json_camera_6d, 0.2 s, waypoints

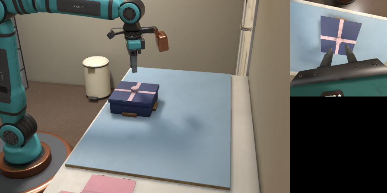R -46 -117 1324, 1 89 46, -16 -46 88, 39. Base. Camera 695, -1 -89 -46
{"arm": {"position": [-0.046, -0.117, 1.324], "rotation": [-0.987, 0.084, -0.138, -0.161, -0.456, 0.875], "gripper": 0.039}, "base": [0.000, 0.000, 0.000]}

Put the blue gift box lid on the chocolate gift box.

{"done": true}
